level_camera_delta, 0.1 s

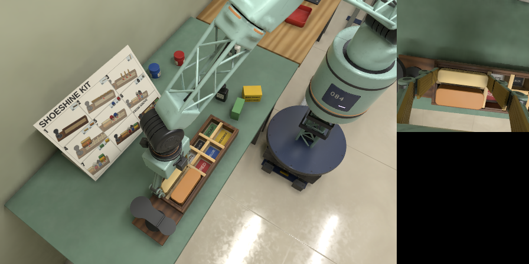R -90 927 334, 0 100 1, 55 0 83, 129. Camera 1814, 0 88 48, 100 0 0

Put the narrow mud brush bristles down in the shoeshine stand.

R500502500499500500511
